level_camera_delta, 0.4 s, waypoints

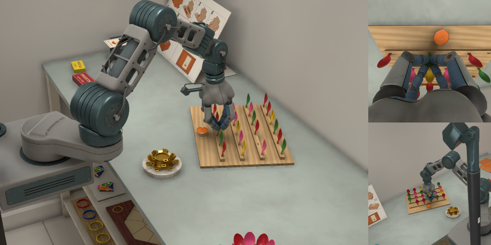R 126 1020 1637, 12 99 1, 64 -8 76, 12, tips 0 -15 157, 16 0 157, 0 16 158, -16 0 158. Base. Camera 1085, 1 53 85, 100 -1 0

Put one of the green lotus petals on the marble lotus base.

R498476499500500500488t500502500i497500500m500497500r504500500 B500500500
